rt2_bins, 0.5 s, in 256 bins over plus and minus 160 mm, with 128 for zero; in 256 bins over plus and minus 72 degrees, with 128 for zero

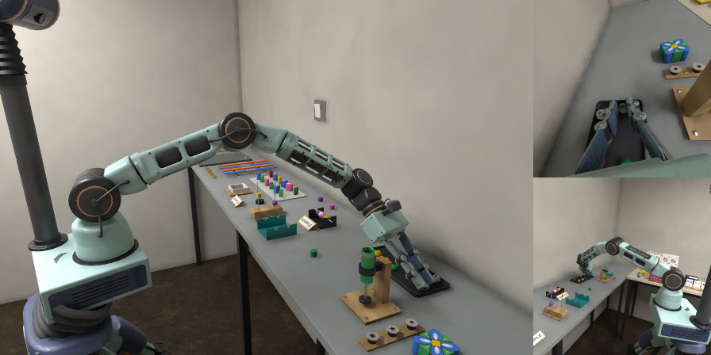R 616 -489 30, -2 -77 -64, -100 4 0, 19. Base. Camera -106 -868 516, 56 77 -30, 80 -59 -3

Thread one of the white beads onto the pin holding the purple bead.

0 127 133 155 128 128 128 230 128 128 128
